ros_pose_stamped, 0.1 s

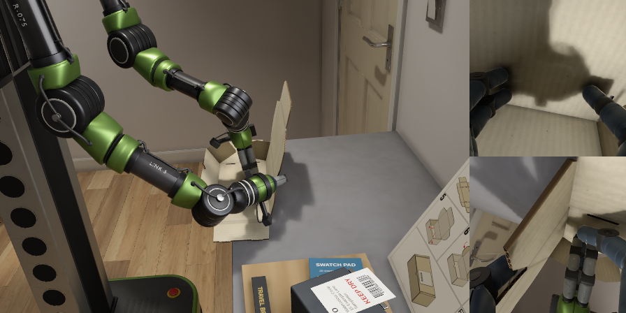R 507 -100 827, 30 83 -47, -90 9 -42, 65, tips 0 -19 147, 12 37 146, -12 88 140. L 462 31 801, 16 -1 -99, -10 100 -2, 74, tips 0 45 146, 12 -48 147, -12 -45 147. Base. Camera 454 -1041 1423, -3 88 -47, 100 -2 -9
right_pose: {position: {x: 0.5070, y: -0.0999, z: 0.8271}, orientation: {x: -0.650, y: 0.560, z: 0.180, w: 0.482}}
right_gripper: {position: 0.0649}
right_thumb: {thumb_x: 0.0000, thumb_y: -0.0194, thumb_z: 0.1467}
right_index: {index_x: 0.0115, index_y: 0.0374, index_z: 0.1465}
right_middle: {middle_x: -0.0115, middle_y: 0.0878, middle_z: 0.1400}
left_pose: {position: {x: 0.4623, y: 0.0305, z: 0.8010}, orientation: {x: -0.049, y: 0.995, z: -0.007, w: 0.082}}
left_gripper: {position: 0.0740}
left_thumb: {thumb_x: 0.0000, thumb_y: 0.0449, thumb_z: 0.1458}
left_index: {index_x: 0.0115, index_y: -0.0478, index_z: 0.1469}
left_middle: {middle_x: -0.0115, middle_y: -0.0447, middle_z: 0.1473}
base: {forward: 0.0000, left: 0.0000, turn_left: 0.000}

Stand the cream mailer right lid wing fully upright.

right_pose: {position: {x: 0.5058, y: -0.0996, z: 0.8294}, orientation: {x: -0.648, y: 0.561, z: 0.176, w: 0.485}}
right_gripper: {position: 0.0650}
right_thumb: {thumb_x: 0.0000, thumb_y: -0.0197, thumb_z: 0.1462}
right_index: {index_x: 0.0115, index_y: 0.0371, index_z: 0.1465}
right_middle: {middle_x: -0.0115, middle_y: 0.0882, middle_z: 0.1400}
left_pose: {position: {x: 0.4650, y: 0.0326, z: 0.7911}, orientation: {x: -0.062, y: 0.994, z: -0.001, w: 0.090}}
left_gripper: {position: 0.0810}
left_thumb: {thumb_x: 0.0000, thumb_y: 0.0494, thumb_z: 0.1458}
left_index: {index_x: 0.0115, index_y: -0.0493, index_z: 0.1468}
left_middle: {middle_x: -0.0115, middle_y: -0.0488, middle_z: 0.1473}
